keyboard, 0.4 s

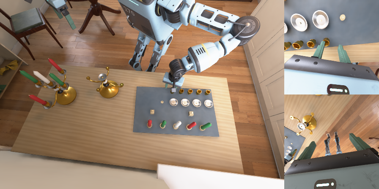R -391 433 613, 0 100 0, -72 0 69, 110. L 164 753 393, 0 100 -1, -92 1 39, 43. Base. Camera 837, -2 91 42, 100 3 0

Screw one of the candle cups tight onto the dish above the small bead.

L> d13 f4 s2 e1
